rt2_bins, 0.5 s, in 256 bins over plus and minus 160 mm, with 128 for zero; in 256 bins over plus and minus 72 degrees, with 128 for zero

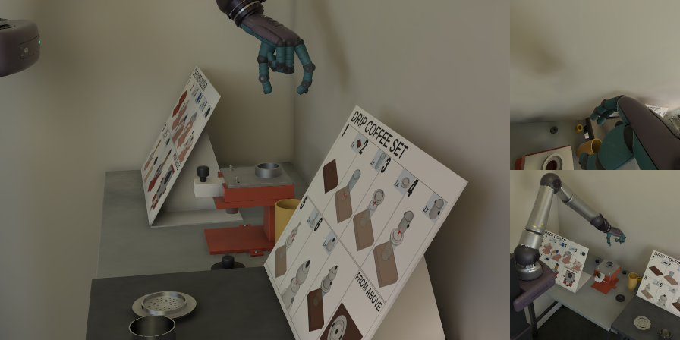R 631 -107 260, 4 -8 -100, 85 -53 8, 55, tips 15 12 124, 24 82 125, 7 82 126, -10 40 66, -22 39 59. Base. Camera 475 -1520 509, 7 96 -28, 100 -7 -1

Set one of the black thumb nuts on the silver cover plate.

0 153 107 60 115 140 201 110 128 128 128 128 128 128 128 128 128 128 128 128 128 128 128 128 128 128
